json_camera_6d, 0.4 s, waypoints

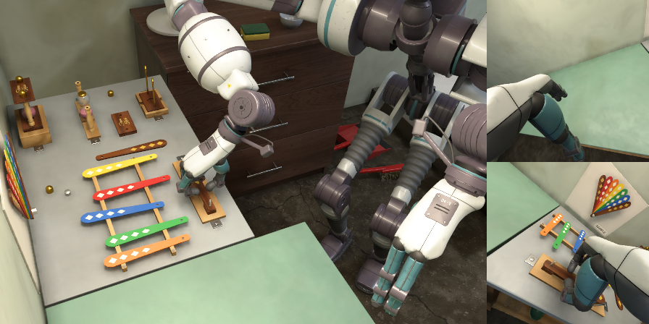R -103 71 1232, -11 67 73, -91 22 -34, 6, tips 24 39 133, 26 76 136, 9 55 85. L 258 174 812, -5 73 68, 60 -52 60, 119, tips 22 14 152, 30 -130 154, 6 -130 154. Base. Camera 920, 5 -73 -68
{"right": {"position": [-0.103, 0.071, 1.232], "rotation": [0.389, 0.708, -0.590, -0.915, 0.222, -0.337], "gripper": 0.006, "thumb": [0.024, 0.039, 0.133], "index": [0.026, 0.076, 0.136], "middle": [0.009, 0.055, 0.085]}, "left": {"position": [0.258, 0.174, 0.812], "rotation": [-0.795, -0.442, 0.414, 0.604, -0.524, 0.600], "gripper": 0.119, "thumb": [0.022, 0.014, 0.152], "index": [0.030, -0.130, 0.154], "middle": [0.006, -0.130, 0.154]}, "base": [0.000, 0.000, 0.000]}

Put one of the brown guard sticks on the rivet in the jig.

{"right": {"position": [-0.103, 0.071, 1.232], "rotation": [0.389, 0.708, -0.590, -0.915, 0.222, -0.338], "gripper": 0.006, "thumb": [0.024, 0.039, 0.133], "index": [0.026, 0.076, 0.136], "middle": [0.009, 0.055, 0.084]}, "left": {"position": [0.258, 0.174, 0.812], "rotation": [-0.795, -0.442, 0.414, 0.604, -0.524, 0.600], "gripper": 0.119, "thumb": [0.022, 0.014, 0.152], "index": [0.030, -0.130, 0.154], "middle": [0.006, -0.130, 0.154]}, "base": [0.000, 0.000, 0.000]}
